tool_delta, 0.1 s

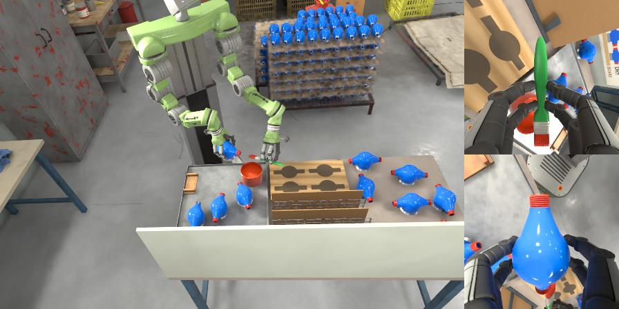R -177 1209 1168, 19 98 7, 48 -16 86, 69, tips 18 -43 146, 18 42 146, -18 42 146, -18 -43 146. L 40 1211 1071, -19 81 -56, -53 -56 -63, 12, tips 18 12 146, 18 -16 146, -18 -11 145, -18 11 145. Base. Camera 1396, -9 73 68, 99 12 0

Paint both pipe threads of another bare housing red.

R501481482502505488485t500534491i506447479m506447479r506553479 L515516516500501500488t500468481i499546468m500543467r500457468 B500500500
